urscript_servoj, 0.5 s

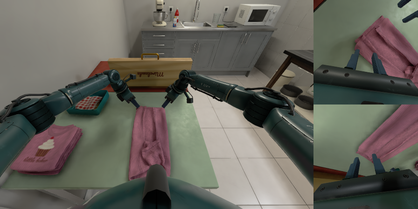R joints 75 16 -85 52 -85 62 -28, 622 -53 879, 13 41 -90, -86 50 10, 36. L joints 72 24 -78 56 91 -66 -33, 622 119 880, 14 -40 -90, -86 -50 9, 36. Torso joints 416. Base. Head 0 43. Camera 112 -1 1349, 73 0 -68, 0 -100 0
servoj([1.3058, 0.2852, -1.4772, 0.9101, -1.4889, 1.0793, -0.4904]) # right
rq_move(171) # right
servoj([1.2490, 0.4228, -1.3538, 0.9759, 1.5927, -1.1489, -0.5678]) # left
rq_move(171) # left
set_torso([0.416])
set_base([0.000, 0.000, 0.0000])
set_head([-0.0013, 0.7517])

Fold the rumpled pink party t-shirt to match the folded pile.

servoj([1.2969, 0.2379, -1.4683, 0.8102, -1.4789, 1.0720, -0.5081]) # right
servoj([1.2431, 0.3765, -1.3427, 0.8799, 1.5972, -1.1365, -0.5875]) # left
rq_move(164) # left
